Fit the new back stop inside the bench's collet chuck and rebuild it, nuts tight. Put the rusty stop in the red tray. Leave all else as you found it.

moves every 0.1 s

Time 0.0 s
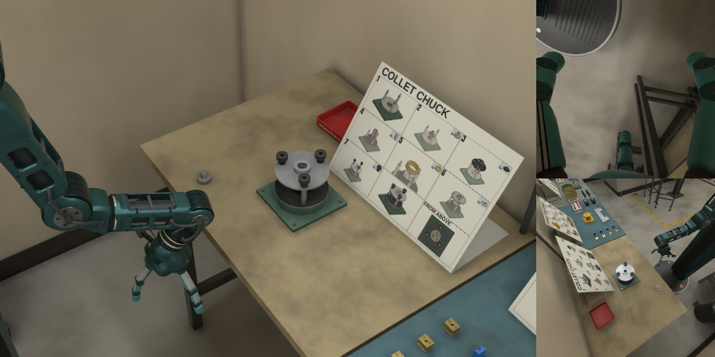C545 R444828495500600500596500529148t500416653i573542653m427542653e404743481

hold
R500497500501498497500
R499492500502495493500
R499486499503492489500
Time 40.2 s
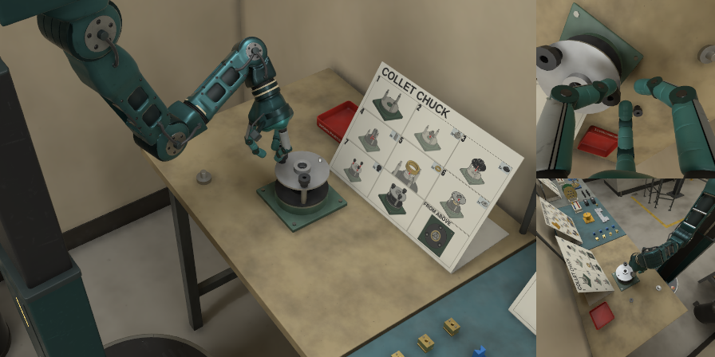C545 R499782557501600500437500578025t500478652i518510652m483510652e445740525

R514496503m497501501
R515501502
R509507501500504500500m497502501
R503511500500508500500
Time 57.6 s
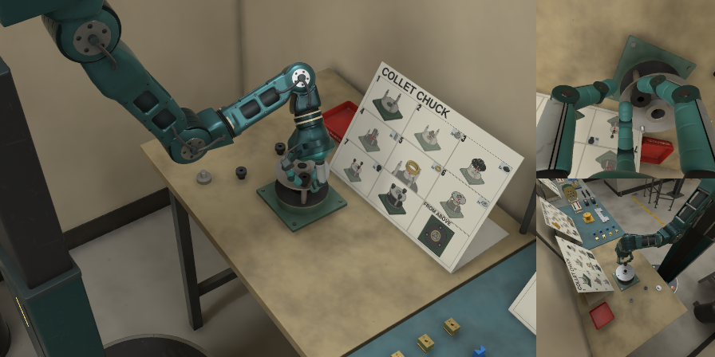C545 R520784535500600500458500591027t500479652i520511653m482511652e456738520

R494499503i493496497
hold
R497500502i497498499
Ri499499499
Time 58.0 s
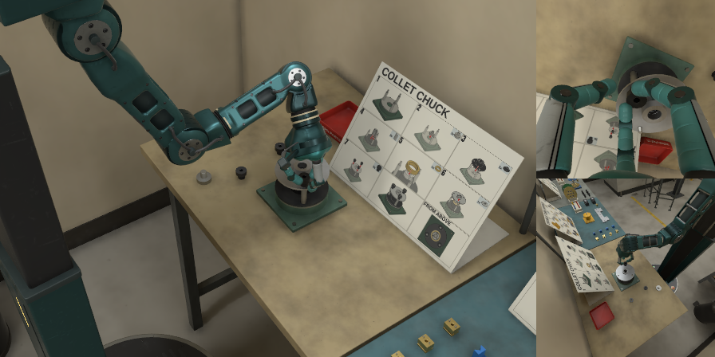C545 R519784535500600500458500591026t500478652i515509651m479512653e455738519

R497501501i500500501m503498499
R491500501i501501501m504498499
R484500502
R478501504i502501501m506496498
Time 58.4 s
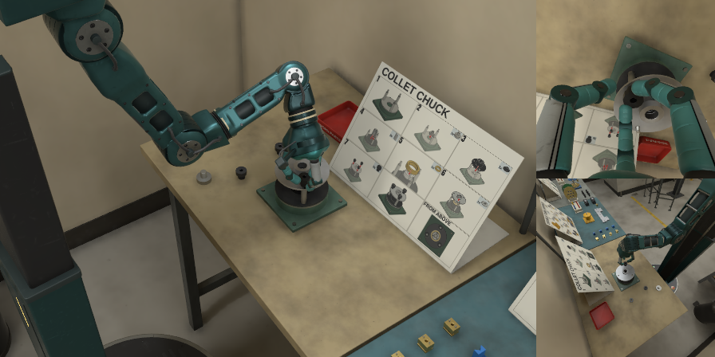C545 R517784536501600500458500591030t500478652i515509651m474515655e453739519

R478502506i503502501m510494496
R489502509m514492495
R502501512m515491494
R509500514m512493495
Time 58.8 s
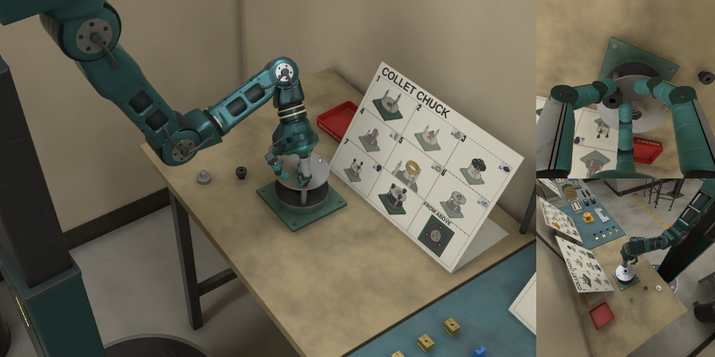C545 R513784540500600500457500590026t500478652i518510652m482510652e452739520

R511500514
R515499516m503498499
R518500516t500507499m500500501
R516501507t500512497m495503503
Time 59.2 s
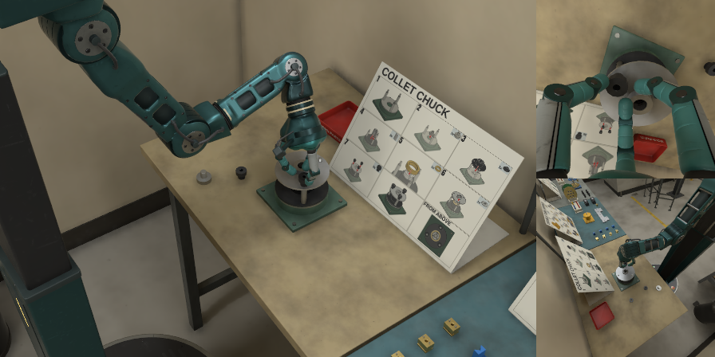C545 R518784544500600499458501591028t500468655i518511652m488507649e457736524

R511501495t500514496m493504503
R508500487t500511496
R506499483t500507498
R506499478t500500501
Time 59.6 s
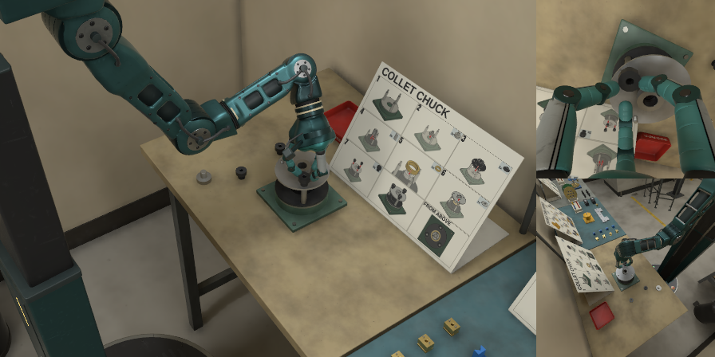C545 R521784542500600500457500590028t500483651i525514654m482510652e459736523

R504500477t500496502i493496498
R498501485t500495501i489493496
R489501495i487493495
R483500501i489494496
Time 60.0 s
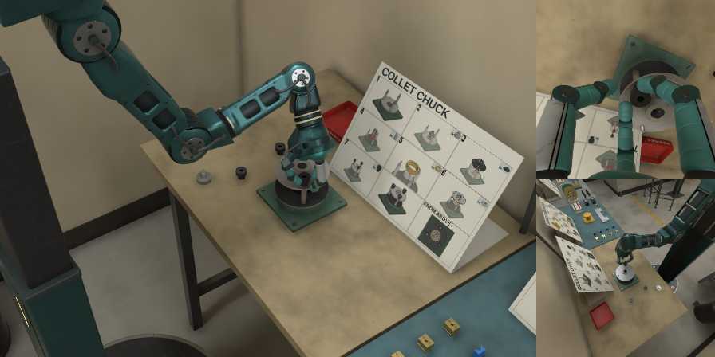C545 R520784535500600500458500591027t500479652i520511652m482511652e456738520

R481500503
R477501505i499499500
R478502506i503502502m507496498
R489502509i505503502m512493497
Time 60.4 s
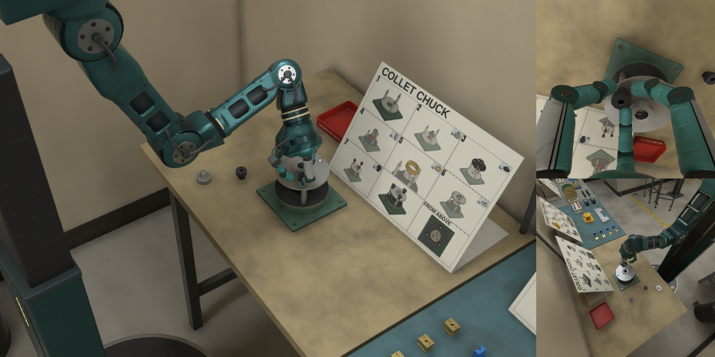C545 R513784538501600500458500591031t500479652i515509651m472516655e451740519

R502501512m514492496
R509500514m512493496
R511500515
R514500517
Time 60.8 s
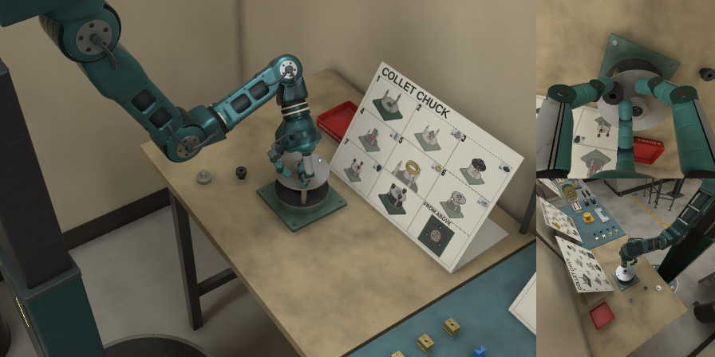C545 R514784542500600499458501591027t500472654i519511652m486508651e454738522

R517500516t500507498m501500499
R515501506t500512497m496502501
R511501495t500514496m495503502
R508500487t500512497m495503502
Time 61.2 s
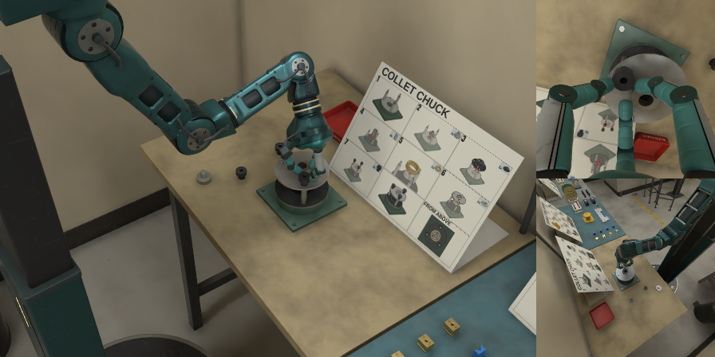C545 R520784544500600499458500591026t500477653i519511653m484509651e458736524

R507499483
R506499479t500502500i496498499
R505500477t500496501i492495498
R501498482t500495501i488493496
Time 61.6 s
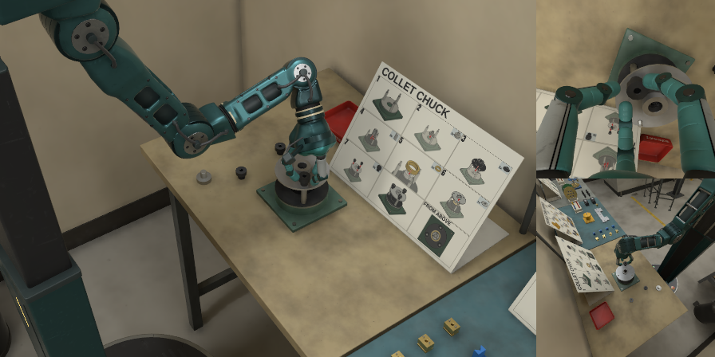C545 R521784537500600500458500591031t500483651i528516655m482511652e458736521

R495496491t500496501i487492496
R493493502i489494496
R492492510t500499500i498499499
R492494514t500499500i503502501
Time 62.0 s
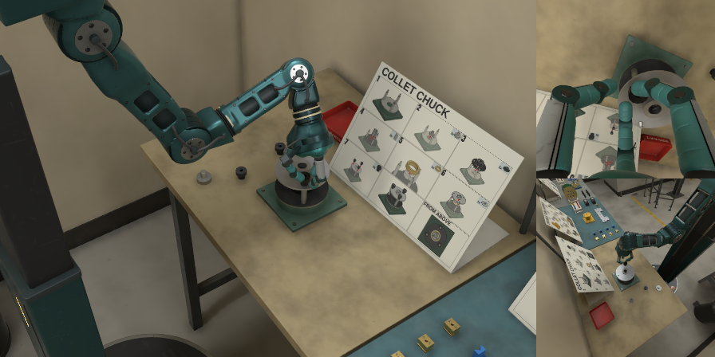C545 R520781536500600500457500591023t500479652i515508651m482511652e456737520

R493498513
R497501507
R500501502
hold
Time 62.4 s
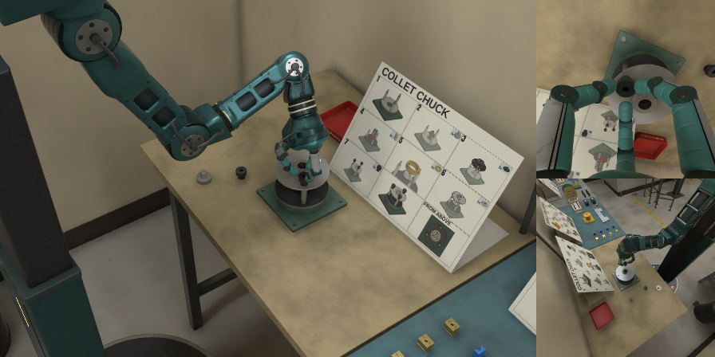C545 R518781540500600500458500591026t500478652i518511652m482511652e456737522

hold
R499503500
R499506500
R499508500
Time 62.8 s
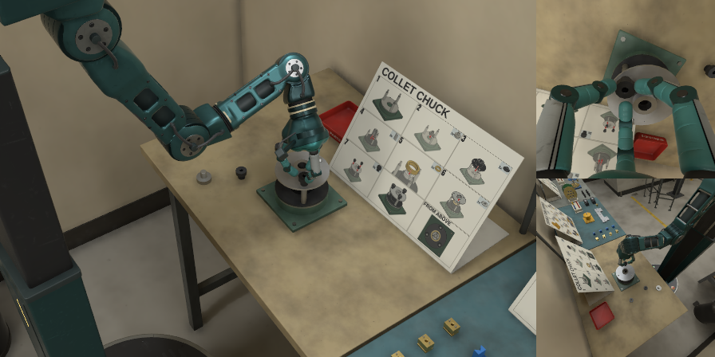C545 R518782540500600500458500591027t500478652i518511652m482511652e455737521

R501507500
R509504500
R517501498
R515499492
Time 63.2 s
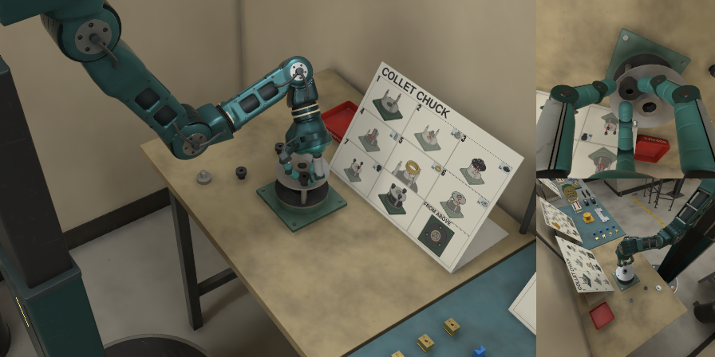C545 R520784540499600500457500590031t500478652i524514654m481511652e457736522

R509499485
R501499485i489494497
R495496490i487493496
R493493500i488493496
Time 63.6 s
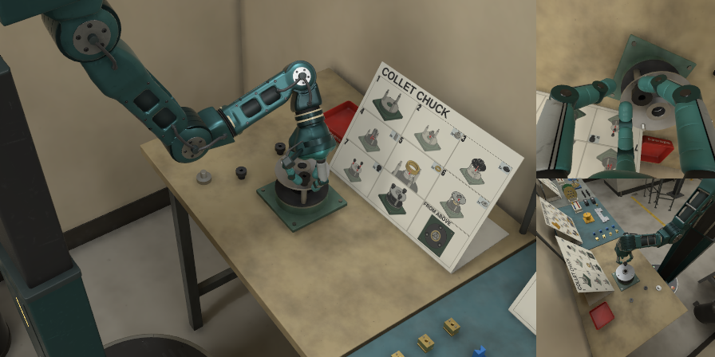C545 R521783535500600500458500591028t500478652i520512653m481511652e456737520

R493492508i495497498
R493495513i501501501
R493499514500501500500i504502501
R496506509500504500500
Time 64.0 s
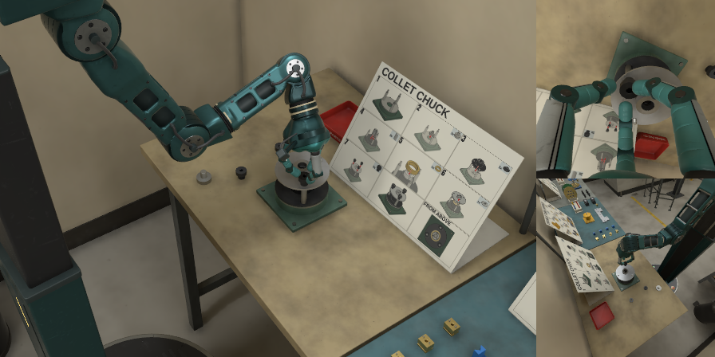C545 R518781539500600500458500591025t500478652i517510652m481511652e456737521

R499512503500507500500i502501501
R500512499500509500500
R500508499501509500500
R500504500500506500500
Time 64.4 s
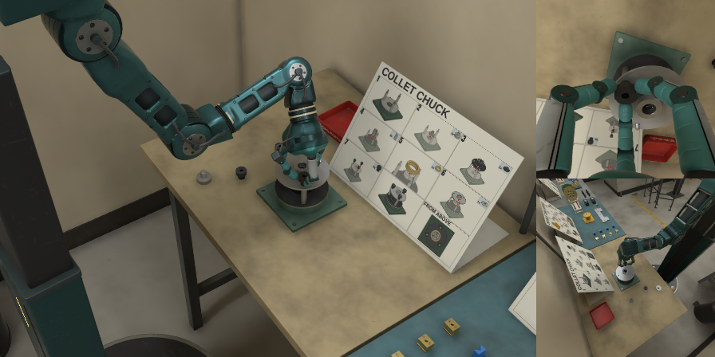C545 R518785540500600500469500595027t500478652i519511653m481511652e456737522

hold
hold
hold
Rt500505500i495497500m504498500
hold
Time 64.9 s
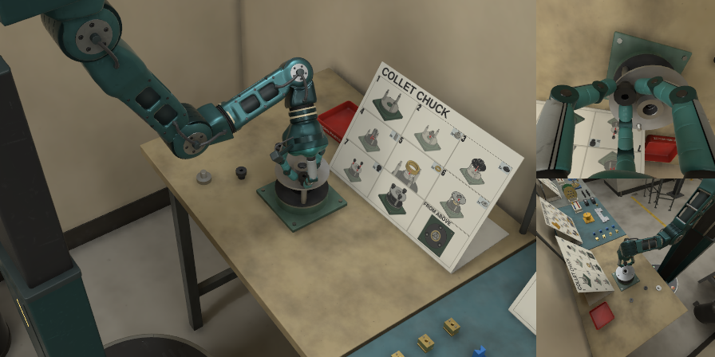C545 R518785540500600500470501596026t500479652i518510653m481511653e457737522

Rt500499500i495497500m501500500
Rt500503498i495497497m505497497
Rt500509496i490494494m511494494
Rt500511496i488493493m513492494
R500500500501489500500m512493494
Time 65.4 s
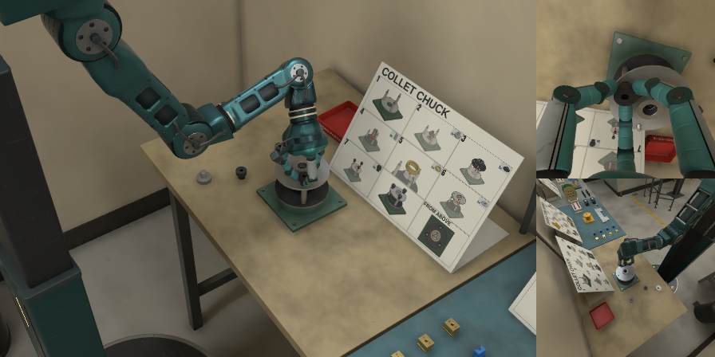C545 R518786540500600500470501596022t500480652i516509653m482510652e457737522

R500500500501469500500
R499500500500454500500
R499500500500449500500t500510496m512493494
R500500500500449500500t500511495i486492493m514492493
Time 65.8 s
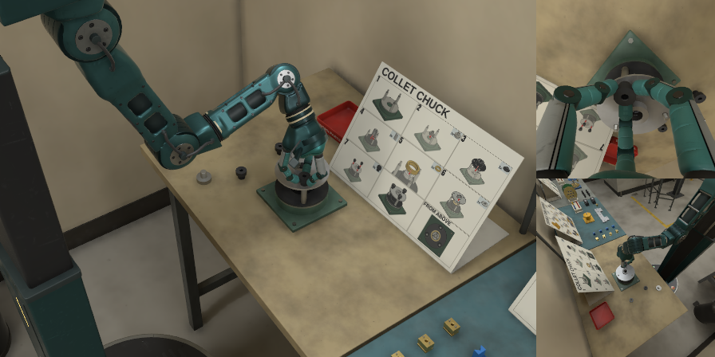C545 R518786540500600500424500565022t500480652i516509652m483510652e449740517

R500500500500449500500t500513494i485491491m515491492
R499500500500448500500i484491491m516490492
R499500500501448500500
R500499500501460499500t500513494
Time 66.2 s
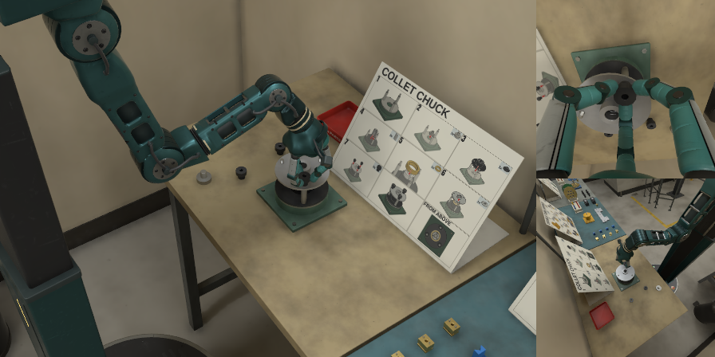C545 R518786540499600500400499497021t500481652i516509652m483510652e443743511

R499497500501480499500
R499496501500494500500
hold
hold
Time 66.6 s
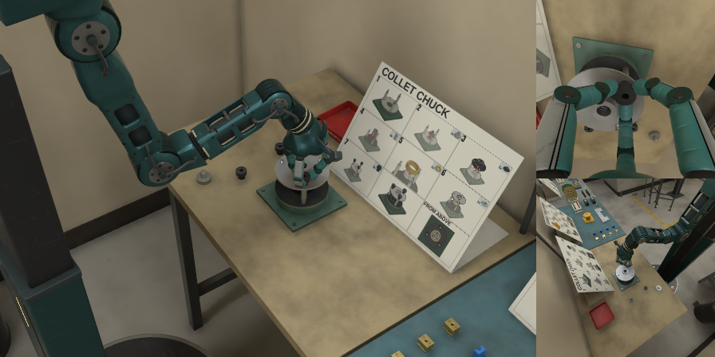C545 R518785540499600500402499478021t500481652i516509653m483510652e442744510

hold
R500499500t500507497i492495496m508495496
R500500500500504500500t500501500i500500501m501500500
R499500500500521500500t500499500i501500500m499500500
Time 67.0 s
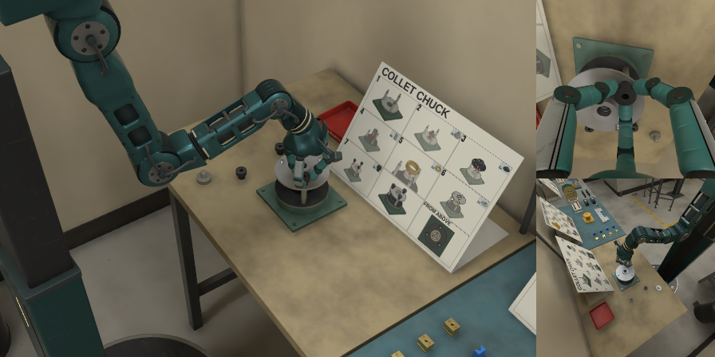C545 R518785540500600500402500479022t500480652i516509653m483510653e442743510

R499501501500539500500t500498500i501501500m499501500
R500501501500549500500t500498499i502501499m498501499
R500500500500552500500t500498499i502501499
R500500500500552500500i502501499m498501500
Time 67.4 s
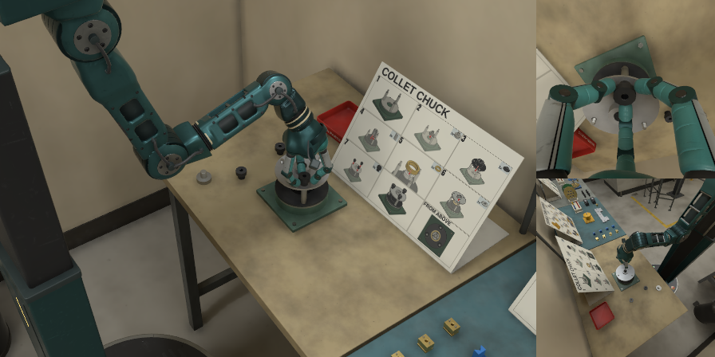C545 R517786540500600501409499542028t500477652i518511653m481511652e446742514

R500500500499552500500t500499500i502501500
R500500500499551500500
R501499500500548500500
R501499500500531500500
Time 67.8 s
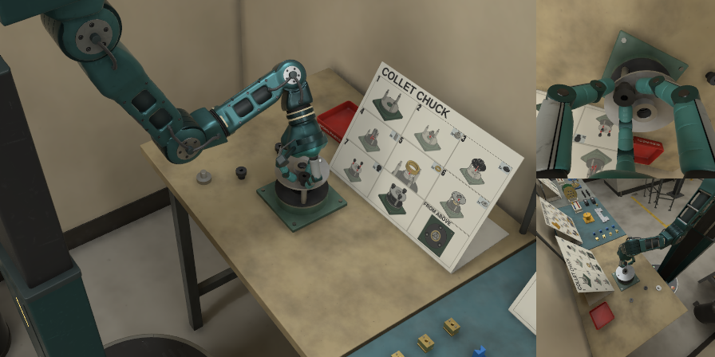C545 R517785540501600500460500592031t500476652i520512652m480512652e455738521

R501500500500512501500
hold
hold
Rt500502500i498499500m502499500
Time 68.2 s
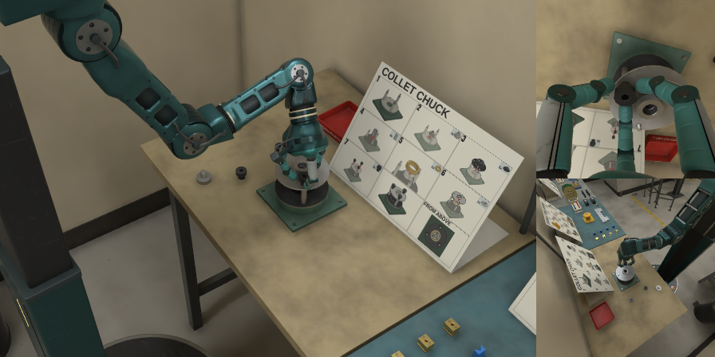C545 R518785540500600500470500596031t500476652i520512652m480512652e457737522

Rt500504500i496497500m504498500
Rt500504500m504497500
Rt500504500i495497500m505497500
Rt500499500i499499499m501499499
Rt500504498i493496496m507496496
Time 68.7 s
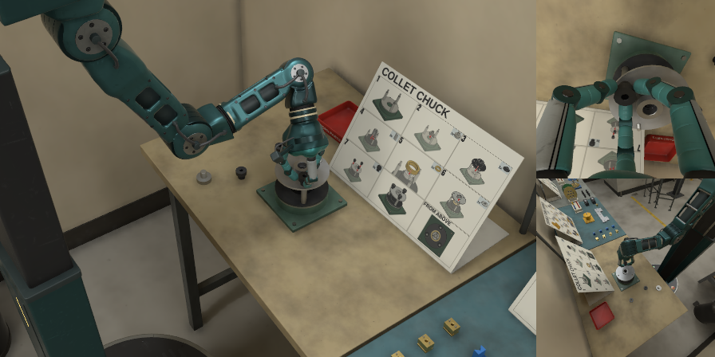C545 R518785540500600500470500595024t500479653i517510653m482510653e457737522

Rt500509496i487492493m513492493
Rt500513494i483490490m517490490
R500499500500497500500i484491491m516491491
R500499500500480500500
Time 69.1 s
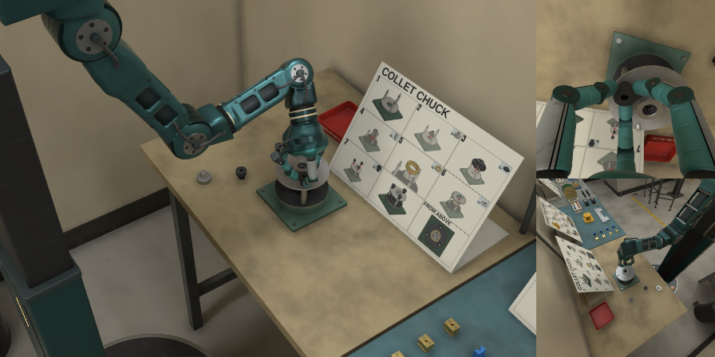C545 R518786540500600500469500595021t500481652i516509652m484509652e457737522

R500499500500461500500
R500499500500450499500
R500499500500448499500
R500499500500448500500
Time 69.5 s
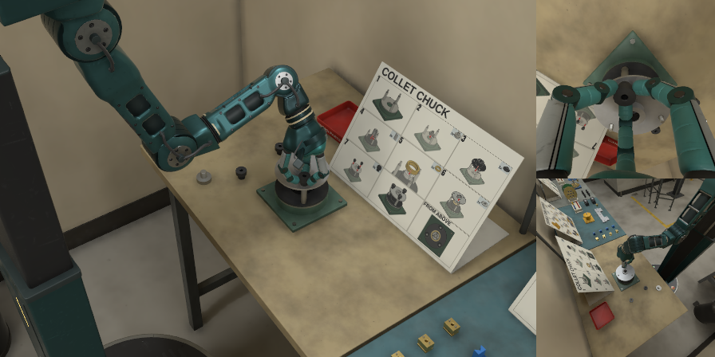C545 R518786540500600500424500565021t500480652i516509652m484509652e448741516

R500499500500449500500
R499499500500449500500
R499500500501452499500
R500498500501469499500
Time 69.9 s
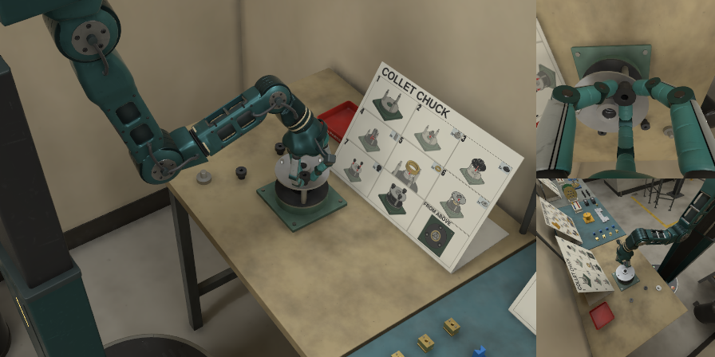C545 R518785540499600500401499489021t500480652i516509652m484509652e442743510

R500497500
R500498500500498500500
hold
hold
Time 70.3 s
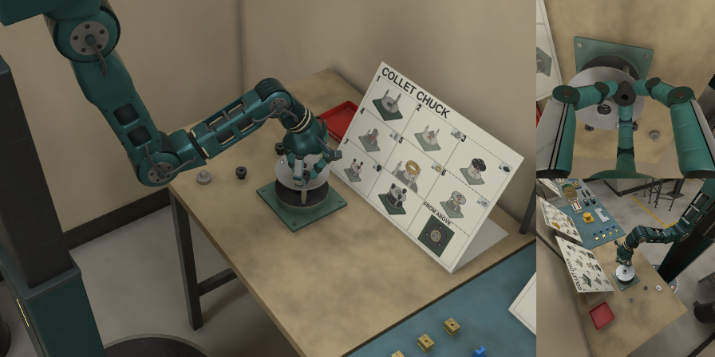C545 R518785540500600500402500478021t500480652i516509652m484509652e442743510

R500489500500501500500
R499479499500502500500
R499476492500505500500
R498480484500509500500
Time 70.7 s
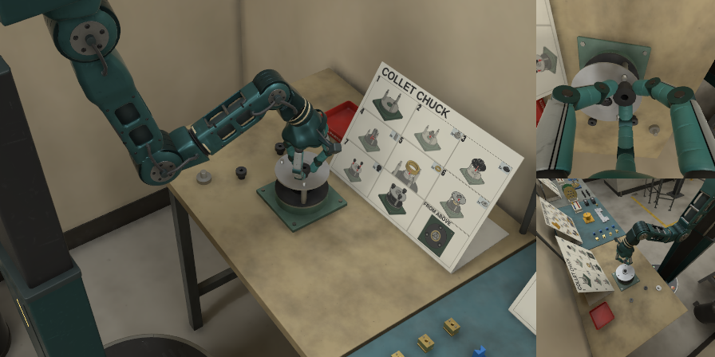C545 R517779539500600500402500480021t500480652i516509652m484509652e443743510

R497489477500513500500
R496499473500516501500
R497507472500518501500
R497512473499518500500
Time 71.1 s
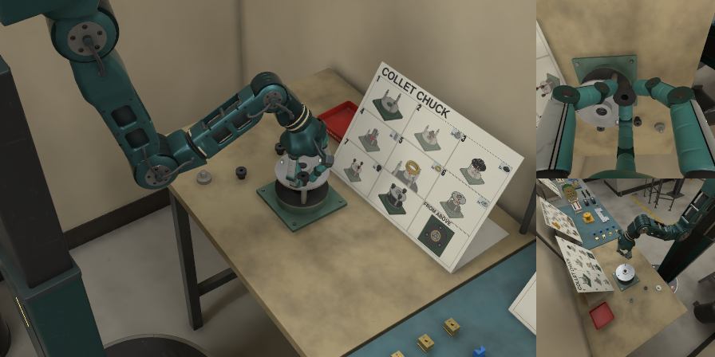C545 R516776530500600501400500500021t500480652i516509652m484509652e441744508

R497524473499517500500
R496536472500516500500
R496543473500515500500
R497545476500514500500
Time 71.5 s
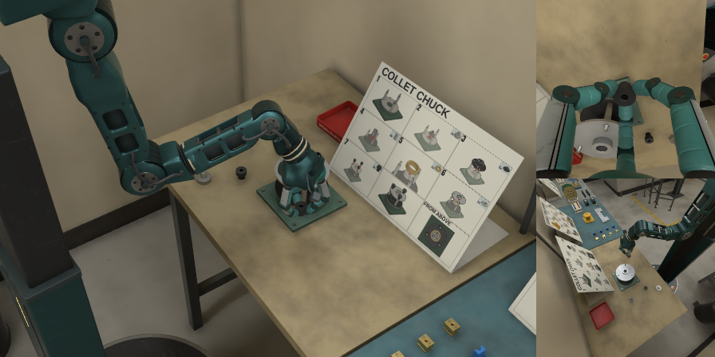C545 R515790517500600501404499527021t500480652i516509652m484509652e436745505

R498545481499511500500
R498543486499508500500
R499533493
R499523498500501499500
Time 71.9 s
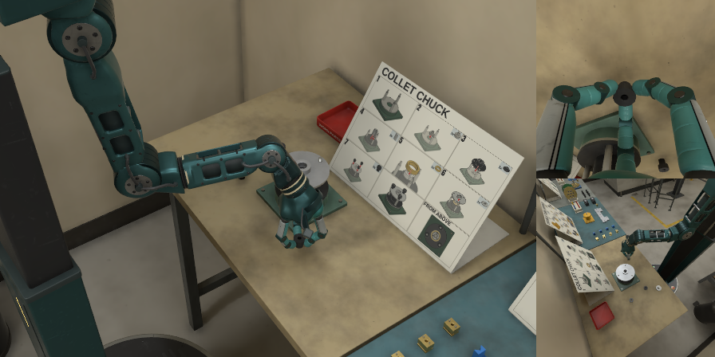C545 R514807511499600500408499538021t500480652i516509652m484509652e434745504

R500515500i485490492m515490492
R500510500i486490492m515490492
R500505501
hold
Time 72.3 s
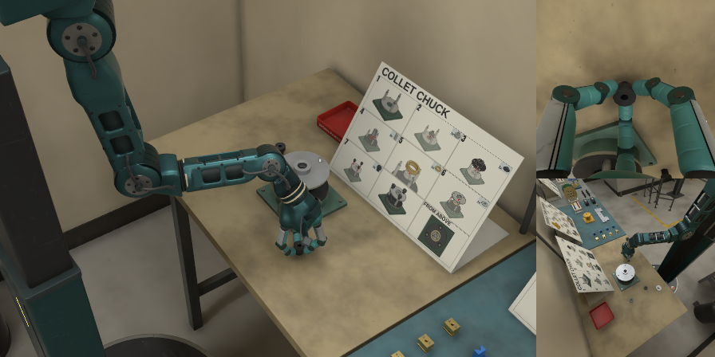C545 R514812511500600500408500538021t500480652i516509652m484509652e434745504

Ri486490492m515490492
Ri486490492m515490492
Rt500509496i489493494m511492494
Rt500503498i496497498m504497498
Rt500499500i501500500m499500500
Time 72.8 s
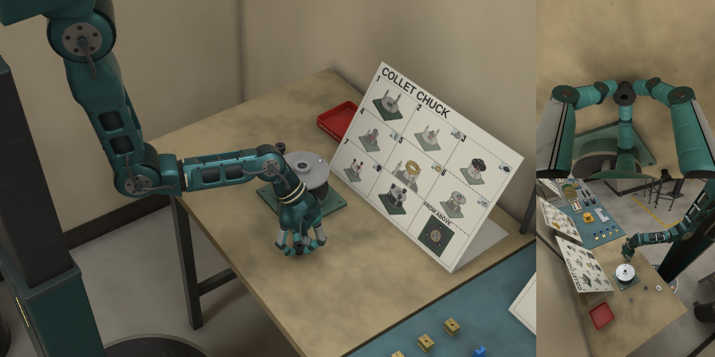C545 R514812511500600500408500538023t500480652i516510652m483510652e434745504

Rt500499500
Rt500498500i501501500m499501500
Rt500498500i502501500m498501500
Rt500494500i506503500m494503500
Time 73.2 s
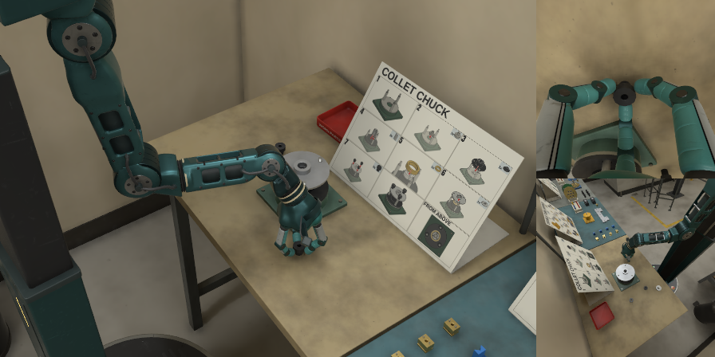C545 R514812511500600500408500538028t500477652i519511652m481511652e434745504

Rt500489500i510506500m490506500
Rt500491500
hold
hold
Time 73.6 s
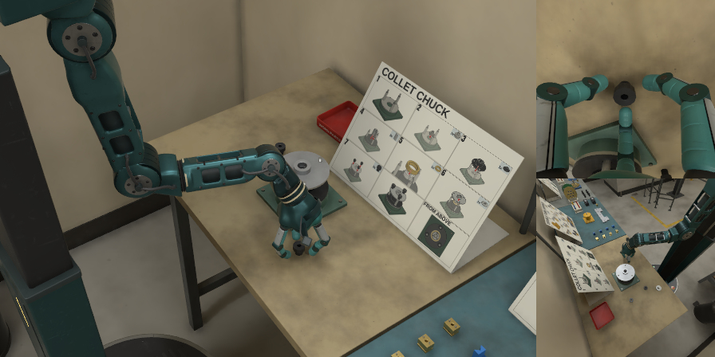C545 R514812511500600500408500538049t500467652i528516652m472516652e434745504

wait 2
Rt500500501
R500498500i501500500
R500490500
R500480501
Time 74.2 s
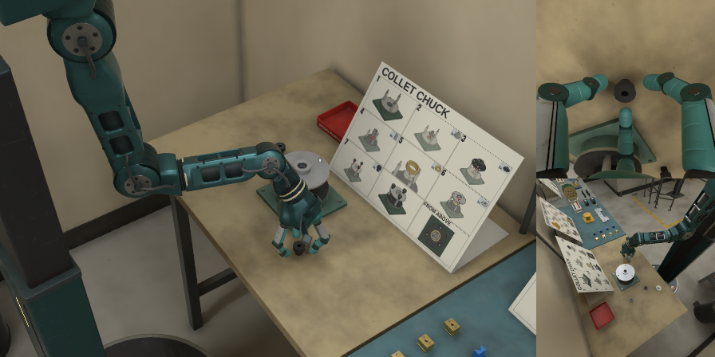C545 R514809511500600500408500538049t500467653i529517652m472516652e434745504

R501467505500501500500
R501458511
R502455519
R502458525500501501500
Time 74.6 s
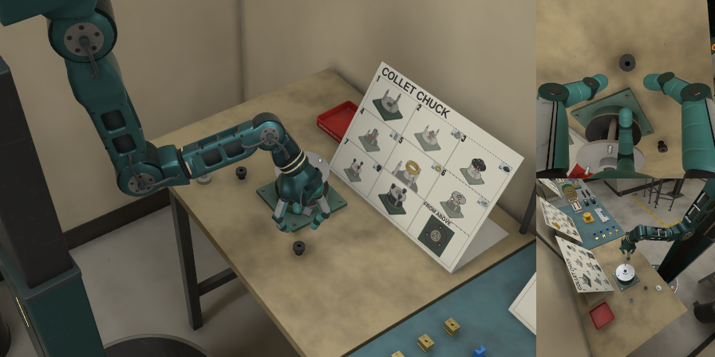C545 R515794515501600500408500539050t500467653i529517652m472516652e435745505

R502463532500502501500
R503470538
R504482544500502500500
R504492548500503500500
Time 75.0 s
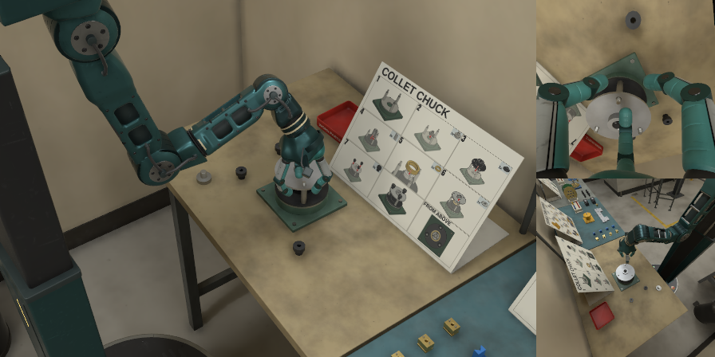C545 R516782533501600500409501542050t500467653i529517652m472516652e442743510

R503498549500503501500
R503500547500502501500
R503500538
R502500527501501500500
